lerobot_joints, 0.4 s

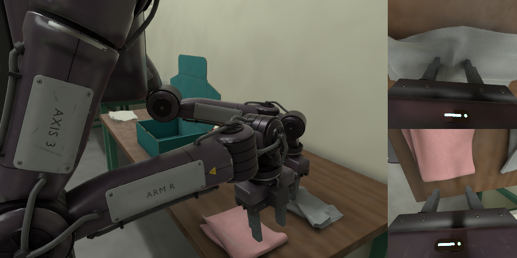R joints -26 7 -6 127 -16 -89 106, 344 -187 82, 19 -2 -98, 97 16 18, 53. L joints 27 -10 -22 57 -22 -85 55, 534 -3 14, 0 0 -100, -16 99 0, 52. Torso joints 824. Base. Camera 50 -548 446, 32 89 -33, 94 -34 0
{"right_j1.pos": -26.4, "right_j2.pos": 6.7, "right_j3.pos": -6.3, "right_j4.pos": 126.7, "right_j5.pos": -16.1, "right_j6.pos": -89.2, "right_j7.pos": 106.0, "right_grip.pos": 49, "left_j1.pos": 27.3, "left_j2.pos": -9.9, "left_j3.pos": -22.1, "left_j4.pos": 56.9, "left_j5.pos": -21.7, "left_j6.pos": -85.2, "left_j7.pos": 54.9, "left_grip.pos": 47, "t1.pos": 824.1, "forward.pos": 0.0, "left.pos": 0.0, "turn_left.pos": 0.0}

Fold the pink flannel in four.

{"right_j1.pos": -26.3, "right_j2.pos": 6.6, "right_j3.pos": -6.3, "right_j4.pos": 126.7, "right_j5.pos": -16.1, "right_j6.pos": -89.2, "right_j7.pos": 106.0, "right_grip.pos": 49, "left_j1.pos": 27.3, "left_j2.pos": -9.8, "left_j3.pos": -22.2, "left_j4.pos": 56.6, "left_j5.pos": -21.7, "left_j6.pos": -85.0, "left_j7.pos": 54.9, "left_grip.pos": 42, "t1.pos": 824.0, "forward.pos": 0.0, "left.pos": 0.0, "turn_left.pos": 0.0}
